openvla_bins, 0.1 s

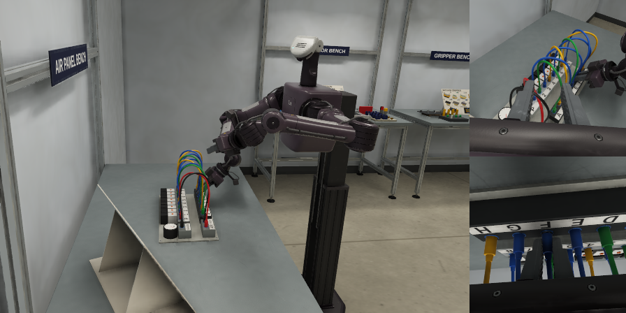R -156 156 1756, -71 70 9, 18 30 -94, 11. L -71 -25 1396, -60 23 77, 75 -16 64, 33. Base. Camera 742, 5 -95 -30

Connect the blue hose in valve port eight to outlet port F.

128 130 128 128 128 128 0 128 128 128 128 128 128 76 128 128 128
